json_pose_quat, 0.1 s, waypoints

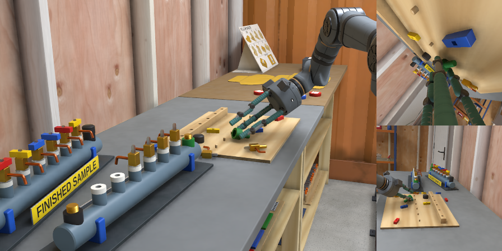R 545 -381 43, 65 58 -49, -37 -33 -87, 39. Base. Camera 179 806 397, 39 -88 -27, -92 -40 -2
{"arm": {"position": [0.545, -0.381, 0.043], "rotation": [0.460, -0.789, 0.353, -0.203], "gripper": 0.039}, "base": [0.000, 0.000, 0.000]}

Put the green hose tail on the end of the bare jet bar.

{"arm": {"position": [0.543, -0.377, 0.063], "gripper": 0.000}}
